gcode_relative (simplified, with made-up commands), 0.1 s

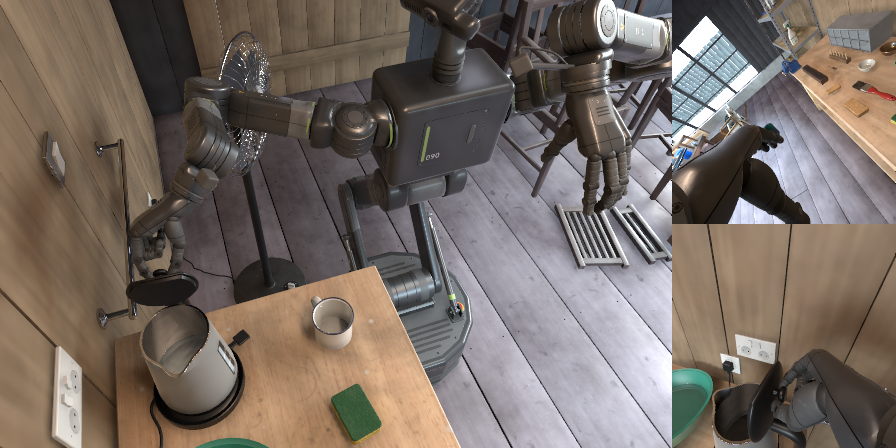R 290 -667 296, 53 -16 -83, -2 -98 17, 8, tips 15 31 124, 15 65 125, 6 44 69, -10 40 61, -21 39 55. L 435 -19 442, 0 0 -100, -100 0 0, 96, tips 15 12 123, 21 -106 124, 4 -106 125, -13 -107 122, -28 -104 102. Camera 836 -526 982, -62 19 -76, 32 95 -1

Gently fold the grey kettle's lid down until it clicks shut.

T1 G91 G1 X3.3 Y-0.4 Z0.4 A0.0 B0.8 C0.3 S0.0
